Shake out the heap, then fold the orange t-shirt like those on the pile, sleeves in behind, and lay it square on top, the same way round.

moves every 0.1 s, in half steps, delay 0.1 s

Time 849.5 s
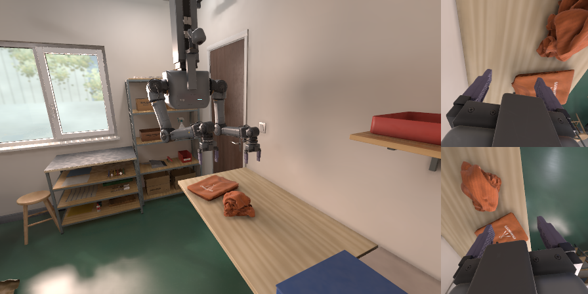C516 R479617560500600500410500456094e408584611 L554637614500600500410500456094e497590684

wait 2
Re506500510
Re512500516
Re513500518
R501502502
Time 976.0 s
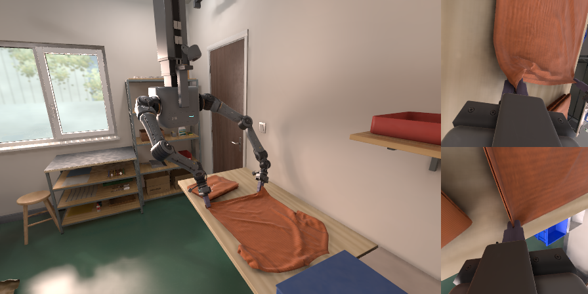C516 R476697564529588463541454421003e416590535 L567695610472578444424447463007e547575671

hold
hold
hold
hold
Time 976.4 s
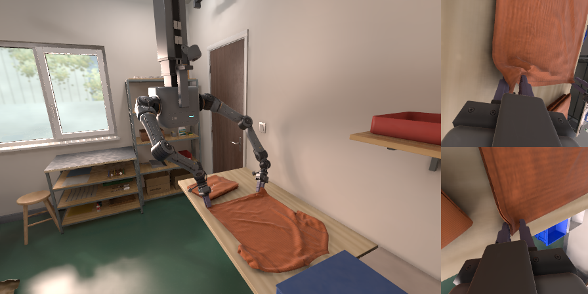C516 R476697564529588463541454421030e416590535 L567695610472578445424447463031e547575671

hold
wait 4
Re488506500
Re465520500
Re448530504
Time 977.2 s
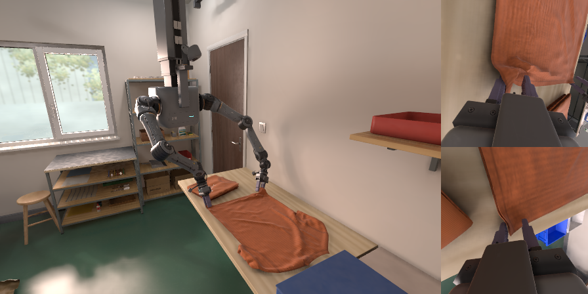C516 R476697564529588463541454421033e415590535 L567695610472578445424447463036e547575671

Re446532507
Re450530510
Re452528513
Re455528518
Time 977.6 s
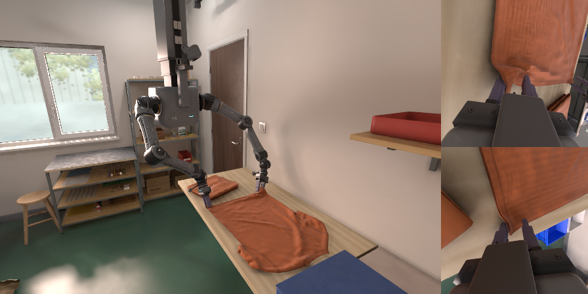C516 R476697564528589463541454421033e404597537 L567695610472578444424447463036e547575671

Re459526521
R499496503e465520519 L501498502
R496488505e476510507 L506490513
R493476511e485500495 L510478524
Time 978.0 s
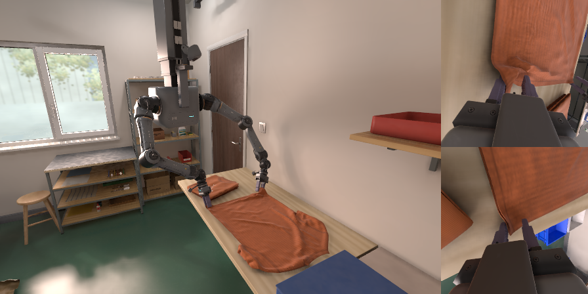C516 R476696564528589463541454421033e394603542 L567695610472578444424447463036e547574672

R490462518e485496488 L516466537
R486454520502502499500 L518460541502498499500
R487456513504510500500 L512460528505498497500
R489460505508518502500 L505462511510500496500
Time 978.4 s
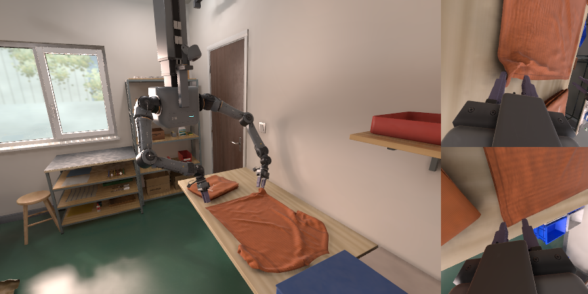C516 R474689568529589464540454420033e391602540 L570689617473579445424447462036e550568678

R492462498511522503500 L502466503513500494500
R492464498513526502500 L501466502515498493500
R490466499513528502500 L500468504516498495500
R491466496511528503500 L500468504517500494500
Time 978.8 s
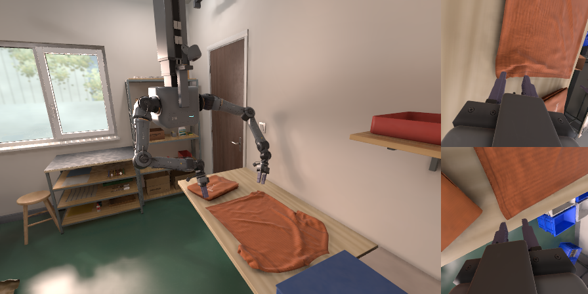C516 R472680568522592467527462412033e382607546 L571681619477584452422454457036e553558682

R492466495511528503500 L502466503516500492500
R493466497513528502500 L503468501515498493500
R490468499513528502500 L501470502515498493500
R491468496512526500500 L500470500516498492500
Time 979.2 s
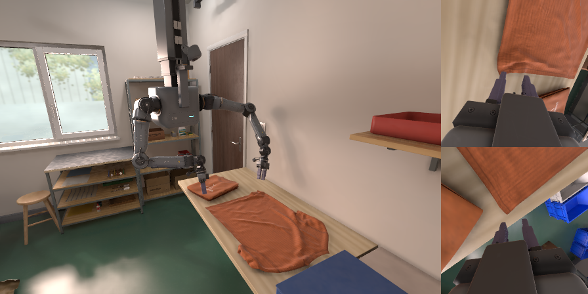C516 R470672567514595472508471405033e375612558 L572673620482591462421464451036e554551685

R491468494512526500500 L503470501516498492500
R491470494513528502500 L502472499517500494500
R492474495513528502500 L502474499517498494500
R493474493511528503500 L502474496515498493500
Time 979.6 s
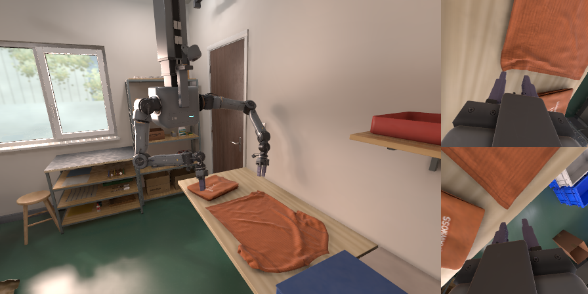C516 R467666566508598480488481403033e373616571 L572667620488596473419475447036e555546684

R492476491511528503500 L501476497515498493500
R493478493513526502500 L501478497516500492500
R492480491513526502500 L501478494516498492500
R493482488513528502500 L501478494516498495500
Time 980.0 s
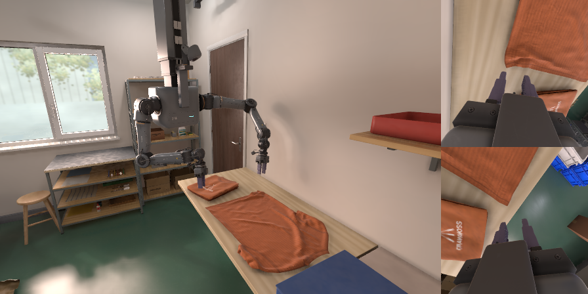C516 R466660565503599488468490406033e374617580 L572661619493599485419486443036e556543681

R493484488513528502500 L501480494516498495500
R495486489511526503500 L500482493515498493500
R496492490508518502500 L500488493512500493500
R498496492506512501500 L501494494509500495500
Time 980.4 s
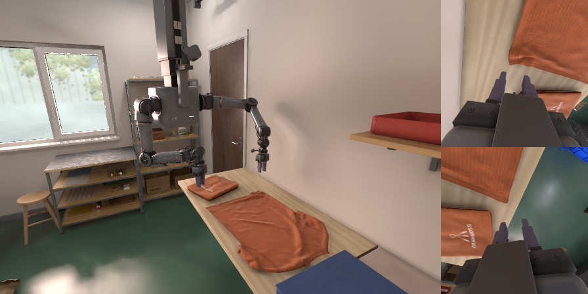C516 R464657562501600497449498414033e378617587 L572657618498600496420496441036e557540676

R498498497503506501500
L500498500
hold
hold
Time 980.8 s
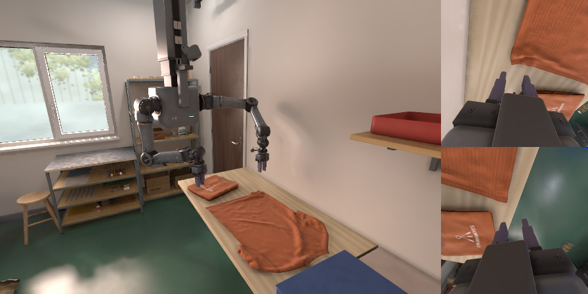C516 R464656561500600500444500417033e379618589 L572656617501600500420500441036e558540673

B500499501
B501496505
B504490511
B506484519
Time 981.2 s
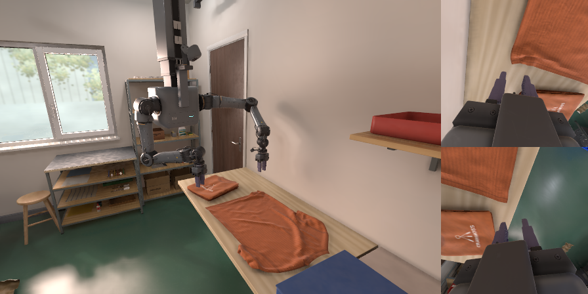C516 R464656561500600500445500416033e379618588 L572656618501600500420500440036e557540674

B508477526
B510471533
B513466540
B515461546
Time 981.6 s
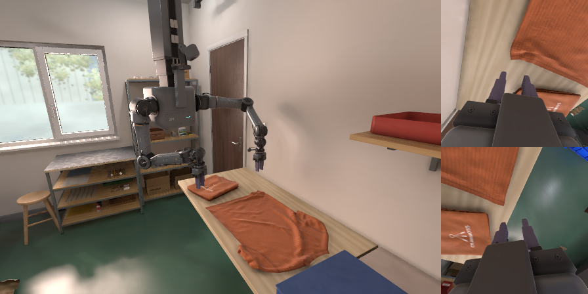C516 R465656555500600500453500412033e378618576 L567656621500600500426500433036e549540675

B517456552
B519452557
B521448562
B522444566
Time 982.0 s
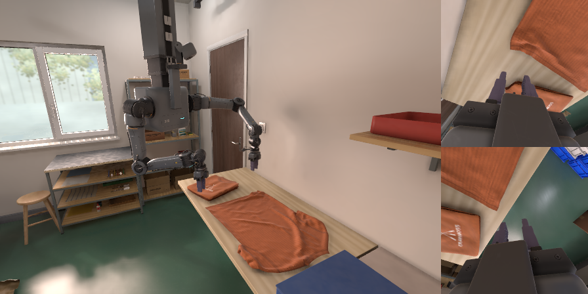C516 R468656544500600500468500405033e379618552 L558656626500600500438500422036e532540677

B523441570
B525439574
B527437576
B527435578
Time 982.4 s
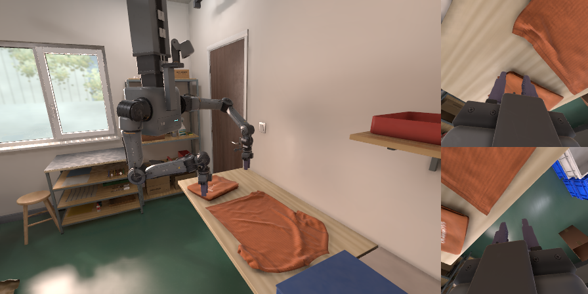C516 R476656529500600500492500400033e389618511 L543656631501600500459500409036e503540673

B527434579
B527433579
B528434579
B527435578
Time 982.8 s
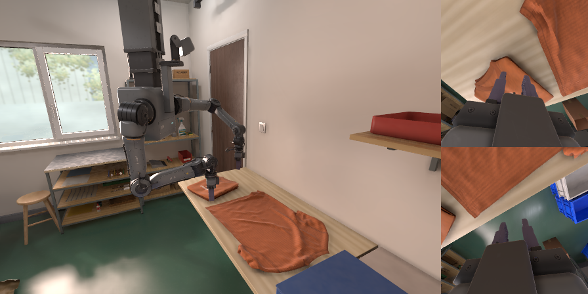C516 R485656518500600500514500401033e401618486 L529656632501600500479500402036e484540666

B526436577
B526437574
B525440571
B523443568
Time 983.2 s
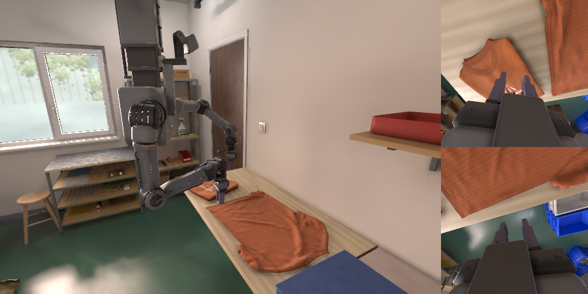C516 R498656508500600500536500407033e424618458 L514656630500600500502500400036e462540652

B521447564
B520450560
B518454555
B516459549
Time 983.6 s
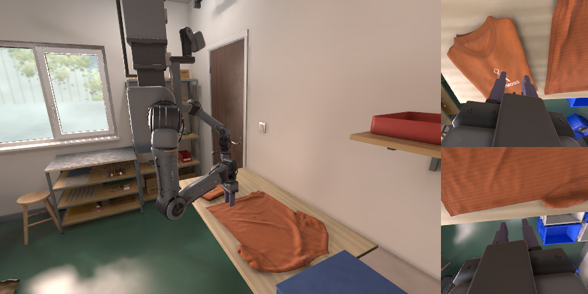C516 R510656503500600500553500416033e448618439 L503656625500600500522500402036e447540637

B513464542
B511469536
B509475529
B507481522
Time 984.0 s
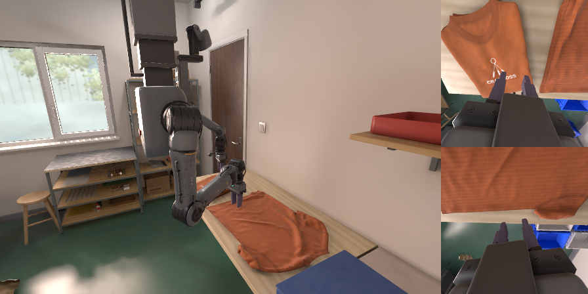C516 R518656501500600500564500423033e466618429 L496656621500600500534500406036e439540625

B504487515
B502493508
hold
hold
